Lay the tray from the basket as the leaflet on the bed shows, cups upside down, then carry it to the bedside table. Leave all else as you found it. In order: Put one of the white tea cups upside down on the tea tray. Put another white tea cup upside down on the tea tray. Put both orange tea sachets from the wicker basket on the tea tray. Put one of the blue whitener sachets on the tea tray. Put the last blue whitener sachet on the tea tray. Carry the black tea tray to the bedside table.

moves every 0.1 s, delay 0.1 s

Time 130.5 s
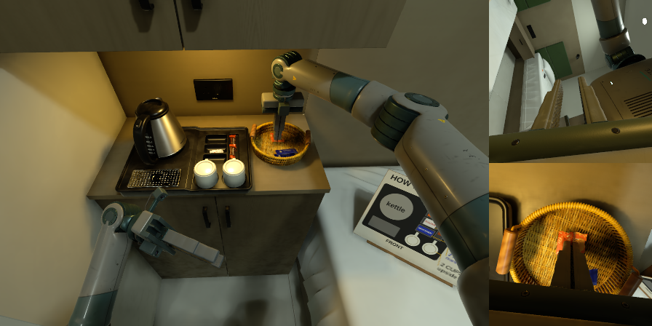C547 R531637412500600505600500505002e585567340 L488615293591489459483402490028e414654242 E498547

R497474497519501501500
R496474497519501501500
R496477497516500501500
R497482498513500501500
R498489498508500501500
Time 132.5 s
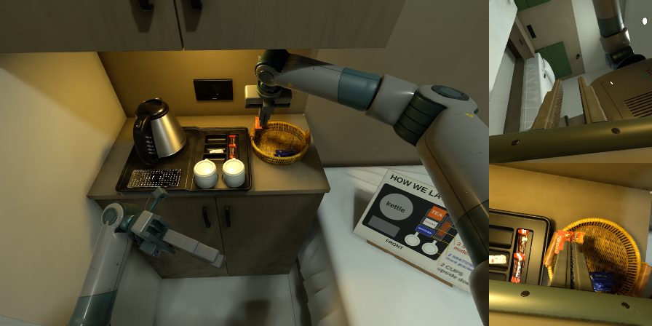C547 R514621412498592540600500504002e588563340 L488615293591489459483402490028e414654242 E498547

R430512499507500500500
R432520498
R437523497
R447524497
R458522497
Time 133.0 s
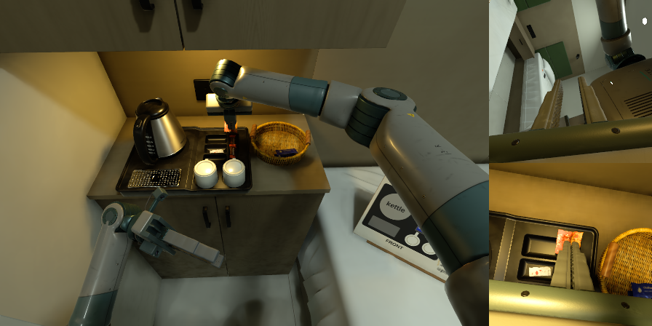C547 R487626412499588547600499504002e564567343 L489615293591489459483402490028e414654242 E498547

R473522497
R484522498
R493522498
R498520499
R500513499
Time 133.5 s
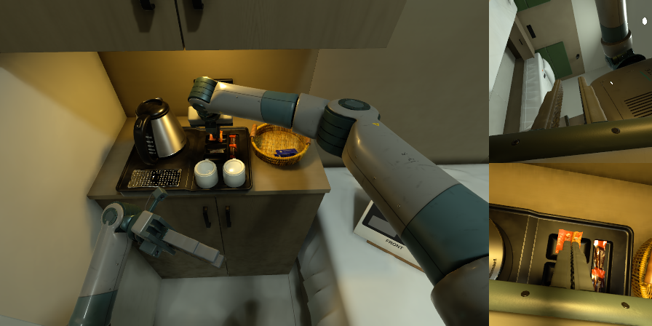C547 R475636411499588547600500504002e552572342 L489615293591489459483402490028e414654242 E498547

R501506499500499500526
hold
hold
R501499499
R501498498
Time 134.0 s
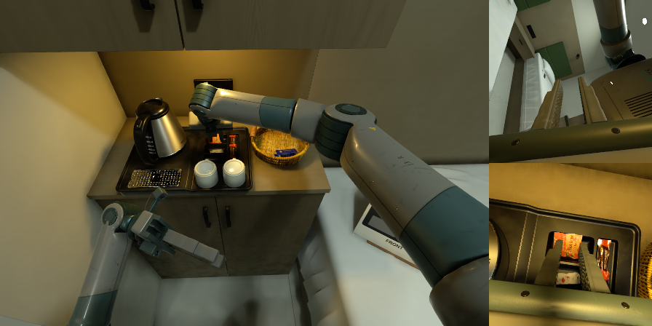C547 R475639411498588547600499504028e552574341 L489615293591489459483402490028e414654242 E498547

R501492495
R501484492
R504478492
R509475495499500501500
R518473501497501500500
